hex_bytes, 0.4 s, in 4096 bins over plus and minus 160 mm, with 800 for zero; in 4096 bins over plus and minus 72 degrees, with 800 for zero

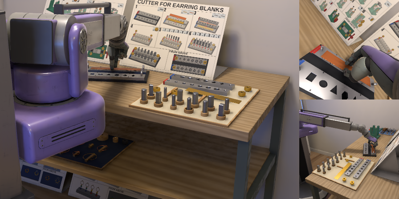R -139 589 1853, -8 100 1, 8 0 100, 13, tips 16 34 120, 23 59 122, 6 66 122, -8 28 64, -17 31 57. Base. Camera 626, 0 37 93, 100 -1 0

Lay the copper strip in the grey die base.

80480E8038008008009FF7ED71F83C81189C8128038A08257FC8208887FA80B87A800800800
